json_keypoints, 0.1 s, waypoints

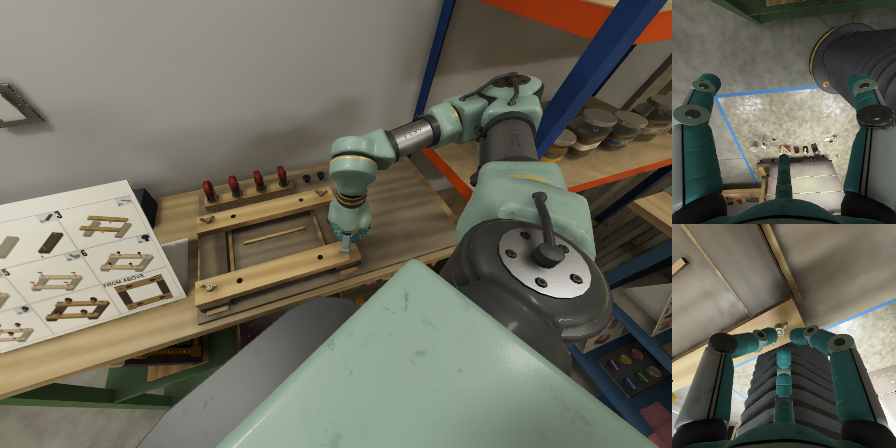R 310 -302 99, 0 0 -100, -99 -14 0, 17, tips 0 -17 144, 14 8 144, -14 8 144. L 347 396 281, 0 0 -100, 0 -100 0, 142, tips 0 82 147, 71 -41 147, -71 -41 147. Base. Head -42 52. Camera 80 -50 603, 45 -42 -79, -68 -74 0
{"right": {"points": [309.9, -302.7, 219.0, 328.1, -299.6, 99.0, 291.4, -304.7, 99.0], "thumb": [0.0, -17.2, 144.2], "index": [13.8, 8.1, 143.8], "middle": [-14.2, 8.1, 143.6]}, "left": {"points": [346.9, 395.8, 401.3, 346.7, 314.6, 281.4, 346.7, 476.7, 281.2], "thumb": [0.0, 82.0, 146.6], "index": [71.1, -41.1, 146.5], "middle": [-71.1, -41.0, 146.5]}, "base": [0.0, 0.0, 0.000], "head": [-0.741, 0.908]}

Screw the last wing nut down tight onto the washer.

{"right": {"points": [309.7, -302.6, 212.0, 323.1, -302.1, 92.0, 296.2, -302.2, 92.0], "thumb": [0.0, -17.3, 144.4], "index": [14.2, 8.1, 144.2], "middle": [-14.2, 8.3, 144.0]}, "left": {"points": [346.7, 395.8, 401.4, 346.6, 314.6, 281.5, 346.5, 476.7, 281.3]}, "base": [0.3, -0.1, -0.001]}
